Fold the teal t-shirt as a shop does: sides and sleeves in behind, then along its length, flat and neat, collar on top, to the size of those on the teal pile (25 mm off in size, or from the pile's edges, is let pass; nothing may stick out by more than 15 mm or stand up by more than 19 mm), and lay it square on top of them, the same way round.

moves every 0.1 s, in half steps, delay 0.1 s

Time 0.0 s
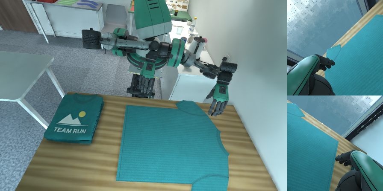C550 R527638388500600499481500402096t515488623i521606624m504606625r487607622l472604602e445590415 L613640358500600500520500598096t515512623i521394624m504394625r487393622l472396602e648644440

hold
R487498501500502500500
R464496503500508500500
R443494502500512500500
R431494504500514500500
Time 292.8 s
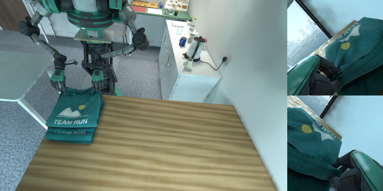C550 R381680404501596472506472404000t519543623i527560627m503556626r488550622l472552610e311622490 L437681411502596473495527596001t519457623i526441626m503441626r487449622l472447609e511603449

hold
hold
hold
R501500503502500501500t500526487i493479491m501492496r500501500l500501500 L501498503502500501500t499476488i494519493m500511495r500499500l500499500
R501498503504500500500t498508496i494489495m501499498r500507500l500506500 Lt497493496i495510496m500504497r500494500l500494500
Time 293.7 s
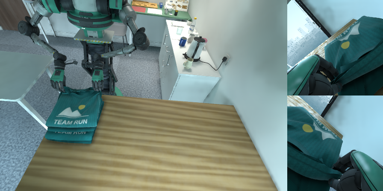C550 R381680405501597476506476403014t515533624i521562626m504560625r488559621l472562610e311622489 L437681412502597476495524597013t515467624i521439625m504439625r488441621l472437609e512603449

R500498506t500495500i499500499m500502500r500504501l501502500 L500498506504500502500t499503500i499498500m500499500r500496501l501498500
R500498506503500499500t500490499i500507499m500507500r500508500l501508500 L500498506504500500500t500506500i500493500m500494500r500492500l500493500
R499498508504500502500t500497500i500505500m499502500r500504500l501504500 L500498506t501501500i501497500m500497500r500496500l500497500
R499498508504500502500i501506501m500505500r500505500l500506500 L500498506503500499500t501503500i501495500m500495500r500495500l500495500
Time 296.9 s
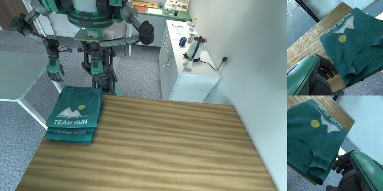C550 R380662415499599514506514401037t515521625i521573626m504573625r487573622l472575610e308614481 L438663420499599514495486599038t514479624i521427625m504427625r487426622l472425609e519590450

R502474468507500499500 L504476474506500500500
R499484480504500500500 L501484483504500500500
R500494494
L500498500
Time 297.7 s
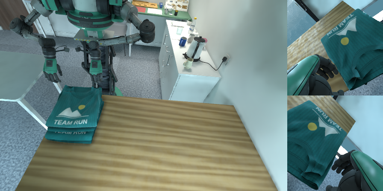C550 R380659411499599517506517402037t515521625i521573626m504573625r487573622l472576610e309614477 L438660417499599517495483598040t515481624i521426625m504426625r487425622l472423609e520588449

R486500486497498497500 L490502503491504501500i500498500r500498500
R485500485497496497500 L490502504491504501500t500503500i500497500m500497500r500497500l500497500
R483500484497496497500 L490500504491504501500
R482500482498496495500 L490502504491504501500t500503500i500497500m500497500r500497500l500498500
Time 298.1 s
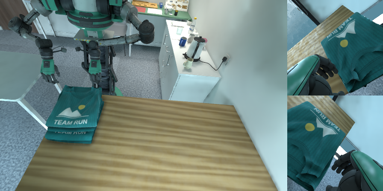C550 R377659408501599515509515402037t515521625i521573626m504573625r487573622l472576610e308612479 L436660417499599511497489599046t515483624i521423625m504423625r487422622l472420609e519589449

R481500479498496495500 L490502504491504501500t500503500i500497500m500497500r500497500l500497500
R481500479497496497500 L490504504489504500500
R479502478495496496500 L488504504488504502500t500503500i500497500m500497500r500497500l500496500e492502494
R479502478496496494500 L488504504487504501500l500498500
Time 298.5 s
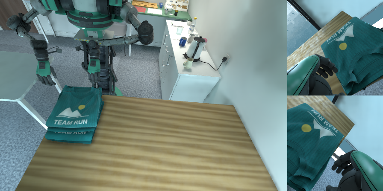C550 R373659403503599513512513402037t515521625i521573626m504573625r487573622l472576610e306611480 L434661417499600504500496600051t515486624i521420625m504420625r487419622l472417609e517590448

R479502476496496494500 L486504503487504501500t500504500i500496500m500496500r500496500l500497500
R478502474496496494500 L485506505487504501500t500502500i500498500m500498500r500498500
R478504474496496494500 L485508505487506501500t500505500i500496500m500496500r500496500l500496500
R478504474496496494500 L487508505487506501500t500502500i500498500m500498500r500498500l500499500
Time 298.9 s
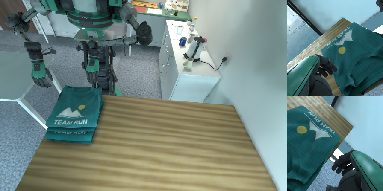C550 R369660398507599511515510402037t515521625i521573626m504573625r487573622l472576610e304609481 L431662418499600494503506600058t515490624i521417625m504416625r487416622l472413609e515592447

R479504472496494494500 L486506503487506501500t500505500i500495500m500495500r500495500l501497500
R479504472496494494500l500499500 L485508505487504501500t500502500i500498500m500498500r500498500l501499500
R480504470495494496500 L485510505485506500500t500505500i500495500m500495500r500495500l501498500
R480504470496494494500 L485510505485506500500t500502500i500499500m500499500r500499500l500499500
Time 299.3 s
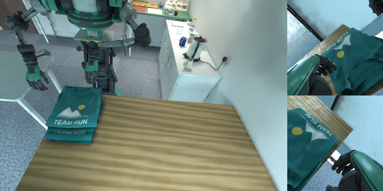C550 R365661392510599508520506402037t515521625i521573626m504573625r487573622l472575610e304609481 L428664418498599484507516598066t515494624i521413625m504412625r487412622l473411609e513595446

R482504469494494493500 L485510505485506500500t500505500i500495500m500495500r500495500l500495498
R485504468494496493500 L485510505485506500500t500502500i500498500m500499500r500498500l500497499
R485506468494496493500 L483510504484506502500t500505500i500495500m500495500r500495500l500495498e483512495
R485506468496494494500 L485510505484506502500t500502500i500499500m500498500r500499500l500499499e483510495
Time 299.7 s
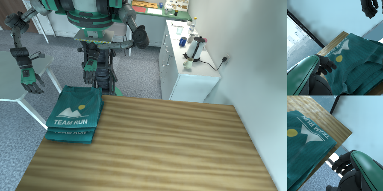C550 R362662385515599505524502403037t515521625i521573626m504573625r487573622l472575610e305609480 L425666418497596474511527596074t514498624i521409625m504409625r487408622l473406608e510598446

R487506469496494494500 L483510504485506500500t501505500i500496500m500495500r501496500l500497499
R490506468496494494500 L485512505487506501500t500502500i500498500m500498500r501498500
R488506465497496492500 L483514504488506502500t500504500i500495500m500496500r500495500l499494498
R488506465497496492500 L483514504490506503500t500502500i500498500m500498500r500498500l499497499
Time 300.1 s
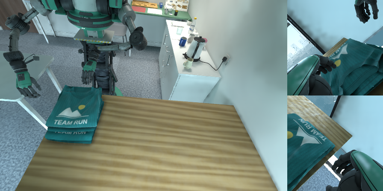C550 R359663378519598504528498404037t515521625i521573626m504573625r487573622l472575610e307610477 L421668419495593464515536592082t515502624i521405625m504405625r488404622l473404607e507601445

R490508468497494492500 L481514503490506503500t500504500i500496500m500496500r500496500l500496498
R490508468496494494500 L481514503490506503500t500502500i500498500r500498500l500498499
R490508468496496494500 L481516503490506503500t500504500i500496500m500496500r500496500l500497499
R490510468496496494500 L482516506490506503500t500502500i500498500
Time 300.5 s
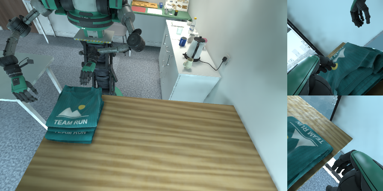C550 R357665372524597502531495405037t515521625i521573626m504573625r487573622l472575610e311612473 L417671419492591458518542589090t515506624i521400625m504401626r488400622l472401605e503605445

R490510468497496492500 L483516504490506503500t500503500i500497500m500497500r500497500l500497498
R491510468497496492500 L483516504490506503500r500498500l500498499e480512496
R491510470496496494500 L487516501492504503500t500502500m501498500r500497500l500498499
R492512473498494495500 L488516502492504503500t500502500i499499500m501498500
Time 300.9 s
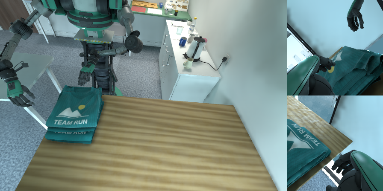C550 R355667365529596501534491406037t515521625i521573626m504573625r487573622l472575610e315614469 L414675419489587453520549585096t515509624i522397625m504398626r487397622l472398603e500608445

R492508471498494495500 L490516503493506501500
R492508471496496494500 L491516501491506501500m500498500l500499500
R492510473496498494500 L494516500493504501500
R493510475498498495500 L496516498493504501500
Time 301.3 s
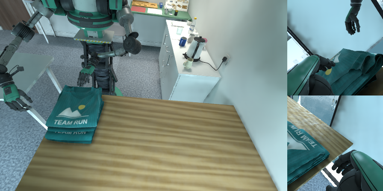C550 R354669359533594500536488408037t515521625i521573626m504573625r487573622l472575610e321615463 L412678419486585448523553581096t515510623i521398625m504396626r487396622l472397603e498610445

R493510475497496497500 L499514497495504502500
R495508476497496497500 L501514498495502502500
R496508479497496497500 L502514496
R495506481498498495500 L500514494
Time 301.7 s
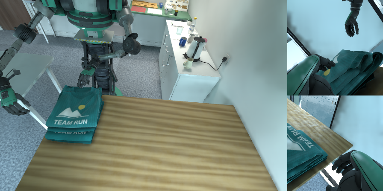C550 R353671354536593500538485409037t515521625i521573626m504573625r487573622l472575610e327614457 L412681419484583446523556579096t515510623i521398625m504395626r487396622l472397603e497612446

R494506482 L500512494e492500499
R496506483499498497500 L500510496498500499500
hold
hold
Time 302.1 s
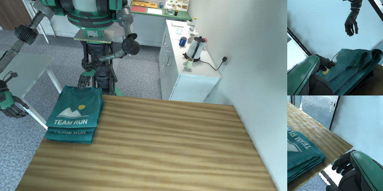C550 R352672351538592500539483410037t515521625i521573626m504573625r487573622l472575610e332612452 L412683418484582445523557579096t515510623i521398625m504395626r487396622l472397603e495612446

hold
hold
hold
L500500504497500503500t500498501i501500500m500502500r500501500l500501501
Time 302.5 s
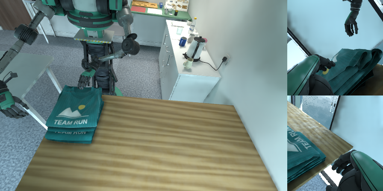C550 R352672351538593499539483410037t515521625i521573626m504573625r487573622l472575610e332612452 L412683418485582445523557579096t515510623i521398625m504395626r487396622l472397603e495612446

L501500509494500504500t500496501i500501500r500502500e506516511
R500500500 L504502512492500503500t500493502i501500500m499500500r500503500l500503502
L504500512490500503500t501484503i500503501m500502500r500504500l500503502
L502500512490500503500t500497500i500499499m500504500l500503502
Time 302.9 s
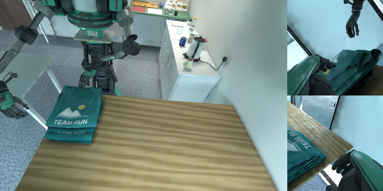C550 R352672351538593500539484410037t515521625i521573626m504573625r487573622l472575610e332612452 L413683419483579441522562576089t515503626i521401626m504397626r488399622l472400604e496615448

L501502513490500503500t500501499r500504500l501504502e502518516
L502502512488500504500t500504498m500504500r500504500e506522522
L504502510488500504500t500500499i500500499m500504500r500504500l500503501e506522522
L503502510488500504500t500497500i500503499m500504500r500504500l500503501e503520519
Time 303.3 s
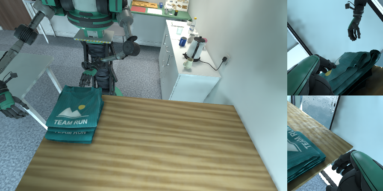C550 R352672351538593499539483410037t515521625i521573626m504573625r487573622l472575610e332612452 L413683421481574435521568571083t515502625i521405627m504402626r488404622l472404606e497619452

L503502510488500504500t500496500i500503498m500504500r500504500l500503501e503520519
L503502508485500505500t500496500i500490497m500505500r500504500l500503501e502520520
L501502507485500505500t500496500m500505500r500504500l500504502
L502502505485500505500t500496500m500505500r500504500
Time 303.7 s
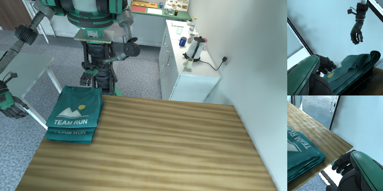C550 R352672351538593499539484410037t515521625i521573626m504573625r487573622l472575610e332612452 L413683423480566428519575564079t515497625i521399625m504408626r488408622l472408608e497623456

L502502505485500505500t500496500m500505500r500504500l500504501
L503502503485500505500m500505500r500504500e496518516
L503502503485500505500t500497500i500505501m500501500r500499500l500499500
L503502503485502505500t501485499i500512502m500503499r500499500e498520521
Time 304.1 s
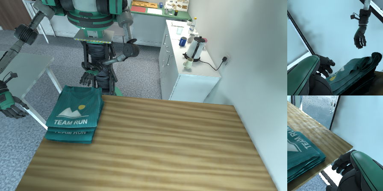C550 R352672351538593499539483410037t515521625i521573626m504573625r487573622l472575610e332612452 L414684423478558421516582555074t515494625i521397625m504413626r488412622l472411609e495626458

L501502503485502505500t500497500i500507501m500503500r500504500l500503500
L503504499488500504500t500499500i500508500r500504500
L502502496490500503500t499504500i500508499m500503500r500505500l500505500
L502500490495500502500i500509499
